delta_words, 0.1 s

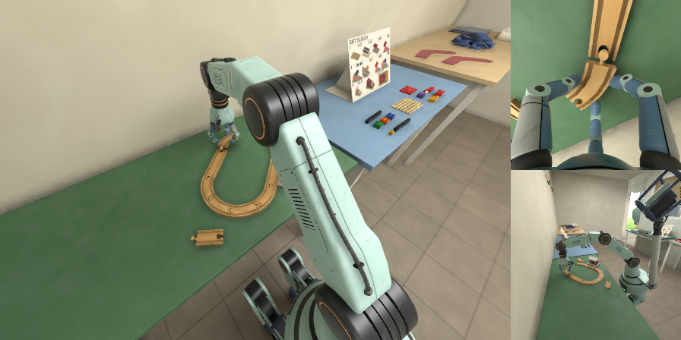R -123 470 578, 0 100 1, -84 0 54, 47, tips 0 -34 147, 26 16 146, -27 15 146. Base. Camera 504, 0 76 65, 100 0 0

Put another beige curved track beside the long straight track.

R left 1 down 5 near 2 tipaway 0 close 15t500506498i499495499m500497500 B500500500
